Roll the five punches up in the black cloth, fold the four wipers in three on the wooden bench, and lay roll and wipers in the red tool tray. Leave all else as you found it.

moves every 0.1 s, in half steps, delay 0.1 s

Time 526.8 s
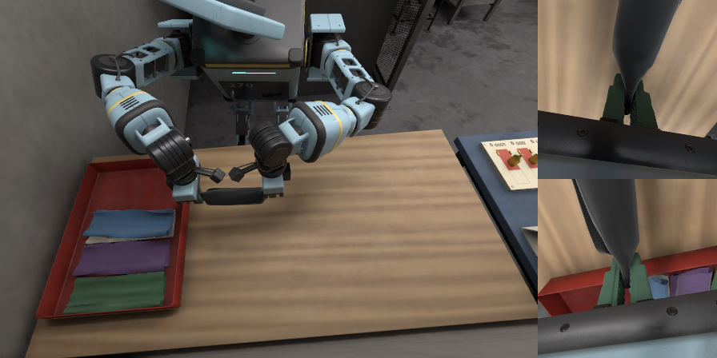C560 R444659325500600500508500400008e397606385 L496660328500600500493500600008e557622371

hold
B500500498
B500500495
B500500492
B500500490
B500500489
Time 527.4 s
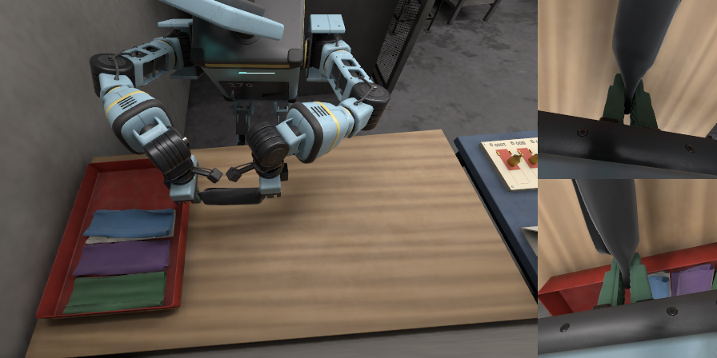C560 R442659325500600500507500400008e396606386 L494660328500600500494500600008e556622370

B499500487
B499500486
B500500484
B500500484
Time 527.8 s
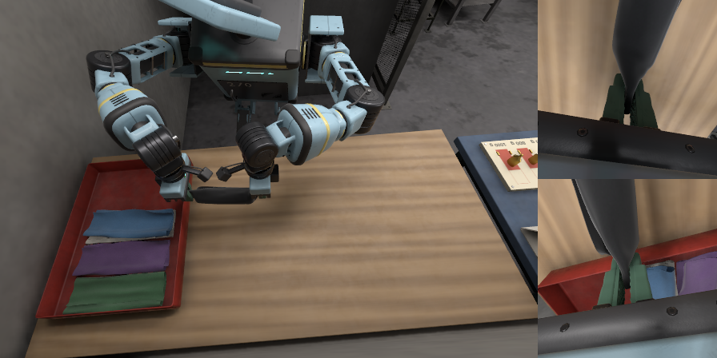C560 R437659327500600500503500400008e392606390 L488660328500600500498500600008e552622367

B500500483
B500500483
B500500484
B500500485
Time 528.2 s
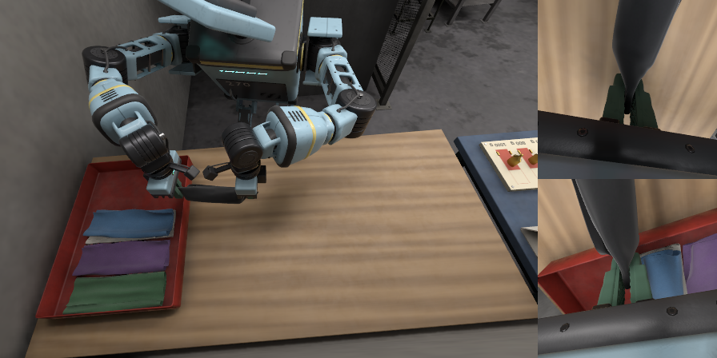C560 R429659330501600500498500400008e388606395 L480660328500600500503500600008e546622364

B500500486
B500500487
B499500489
B499500491
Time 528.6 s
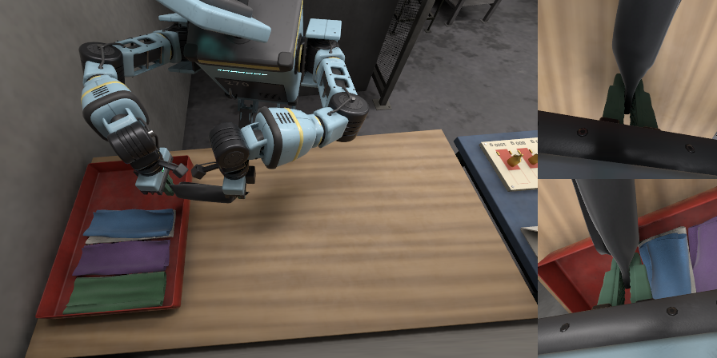C560 R423659332501600500493500400008e385606399 L474660328500600500507500600008e541622361

B500500493
B500500495
hold
B500500499
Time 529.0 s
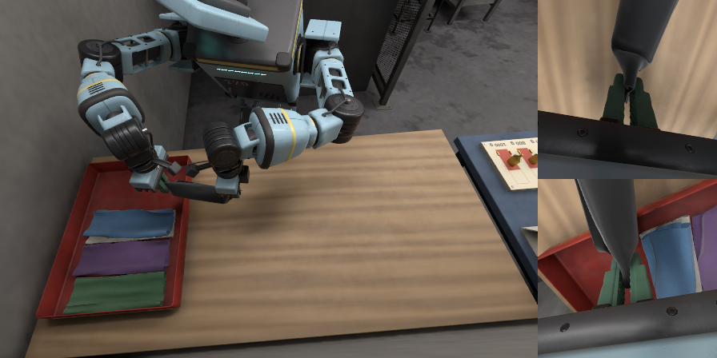C560 R419659334501600500491500400008e383606401 L470660329500600500510500600008e539622360

B500500498
B500500495
B500500492
B500499490
